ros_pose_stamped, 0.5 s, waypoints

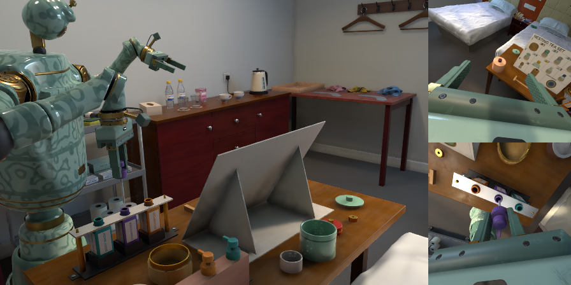R 366 -301 230, 1 -1 -100, -15 -99 1, 31. L 458 350 430, 88 -26 -40, -28 -96 0, 110. Base. Camera 615 -1174 534, -1 96 -27, 100 0 -4
right_pose: {position: {x: 0.3662, y: -0.3006, z: 0.2297}, orientation: {x: 0.997, y: -0.076, z: 0.006, w: 0.004}}
right_gripper: {position: 0.0310}
left_pose: {position: {x: 0.4577, y: 0.3497, z: 0.4298}, orientation: {x: 0.829, y: -0.120, z: 0.540, w: 0.076}}
left_gripper: {position: 0.1100}
base: {forward: 0.0000, left: 0.0000, turn_left: 0.000}

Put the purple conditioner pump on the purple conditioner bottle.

right_pose: {position: {x: 0.3653, y: -0.2971, z: 0.1879}, orientation: {x: 0.997, y: -0.079, z: 0.001, w: 0.003}}
right_gripper: {position: 0.0262}
left_pose: {position: {x: 0.4576, y: 0.3497, z: 0.4300}, orientation: {x: 0.829, y: -0.120, z: 0.540, w: 0.076}}
